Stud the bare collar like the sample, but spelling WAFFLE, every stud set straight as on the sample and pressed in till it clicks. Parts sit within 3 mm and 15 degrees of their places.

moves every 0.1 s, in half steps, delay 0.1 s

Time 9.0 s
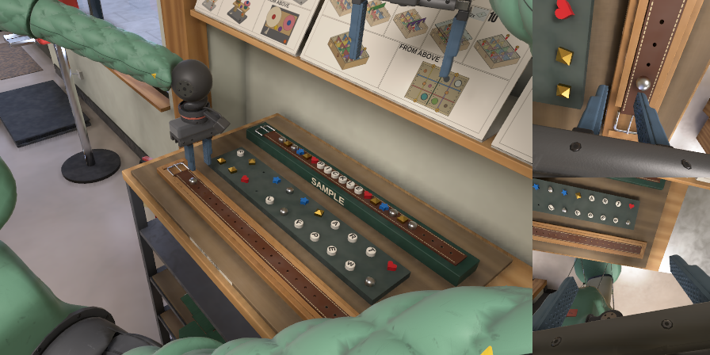C537 R545558394500600500588500453110e546534271 L463654473500600500420500440033e343563489

L537508562502504498500e538524515
L529516548502504498500e534526515
L516518530500504500500e528522514
L509516519
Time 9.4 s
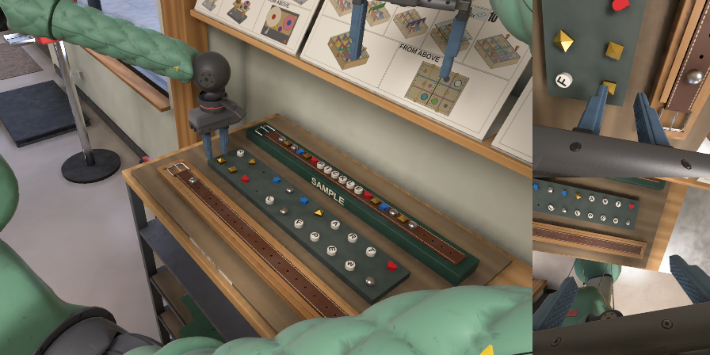C537 R545558394500600500588500453110e545534271 L472656486500600500418500443033e349567491

L503508508
hold
L498498498
hold
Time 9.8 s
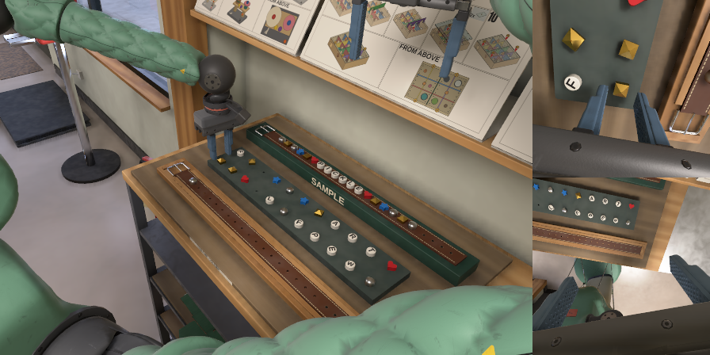C537 R545558394500600500588500453110e546534271 L473659488500600500418500443033e351568492

hold
L498508500
L498516500
L498518498
L498512498
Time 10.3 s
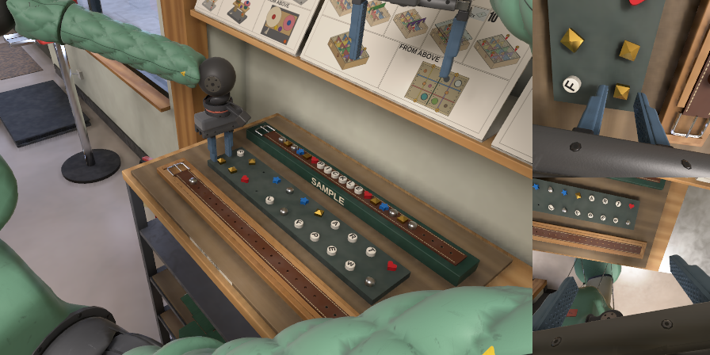C537 R545558394500600500588500453110e546534271 L473661489500600500418500443033e352569493

L498506498
hold
hold
L498498500502500498467
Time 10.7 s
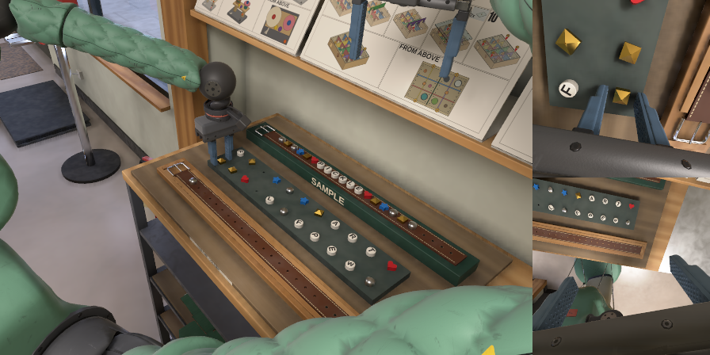C537 R545558394500600500588500453110e546534271 L473663488500600500418500443033e352570493

hold
L498496498500500500500
L498496498
hold
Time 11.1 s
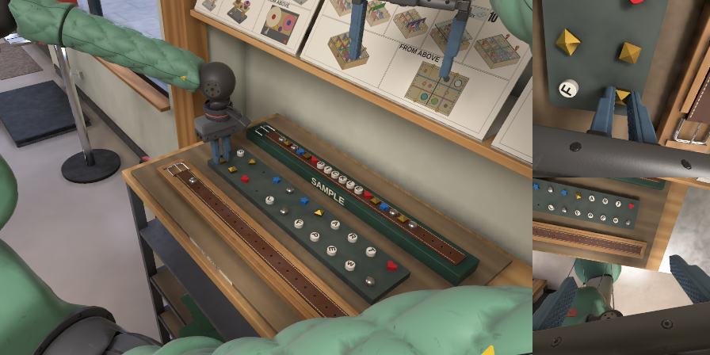C537 R545558394500600500588500453110e546534271 L473663488500600500418500443016e352570493

hold
L498490500
L496476501
L495466495
L492462485e499486492
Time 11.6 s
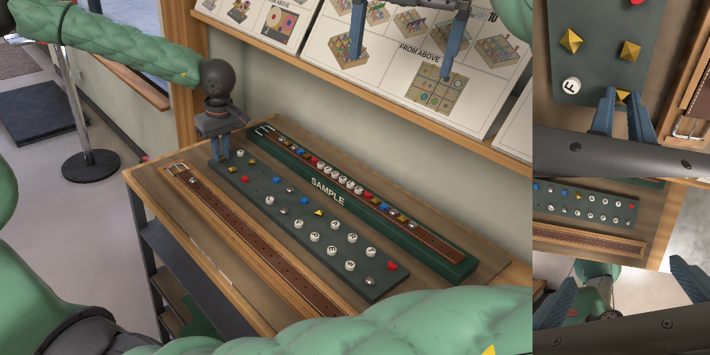C537 R545558394500600500588500453110e546534271 L473660489500600500418500443016e352570493

L486466472500498500500e497482490
L480472456500496500500e493482491
L476482443e491484491
L470492431500498500500
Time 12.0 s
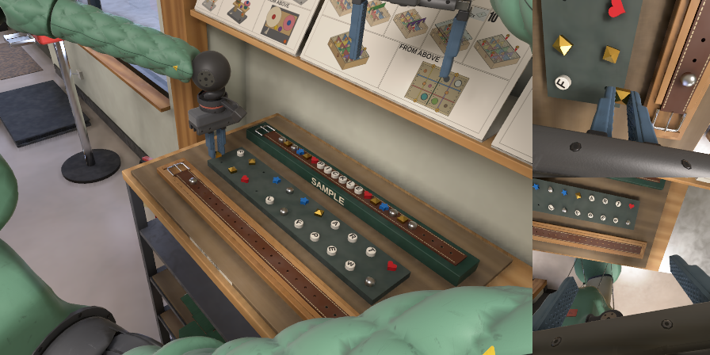C537 R545558394500600500588500453110e546534271 L471654482500600501418501442016e349565491

L470496427498496500500
L470496429498496500500
L473500439e499488494
L479504450500498500500
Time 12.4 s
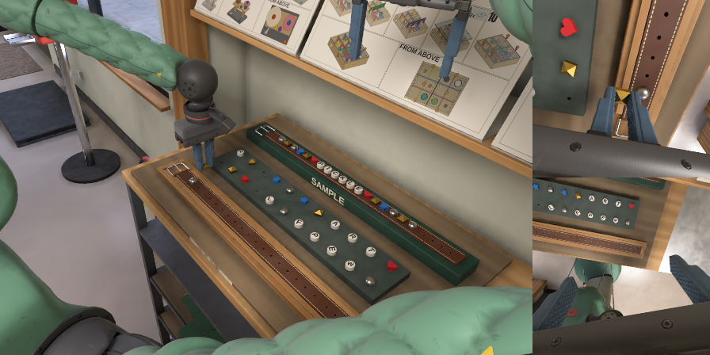C537 R545558394500600500588500453110e545534271 L465653467500600500420500440016e346562489

L485504464500496500500
L489506475
L492504487
hold
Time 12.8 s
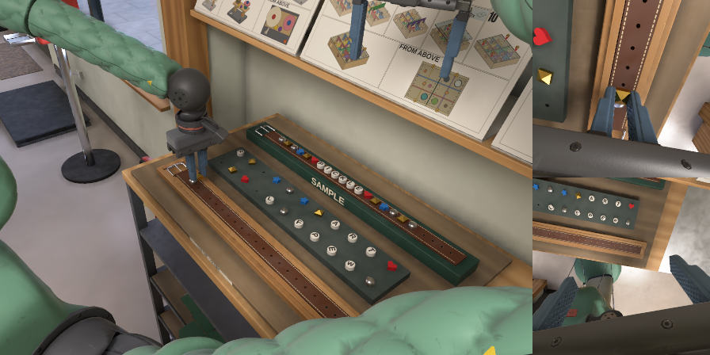C537 R545558394500600500588500453110e546534271 L462655460500600500421500439016e345559487

hold
hold
L498508498
L498518498
L498522500
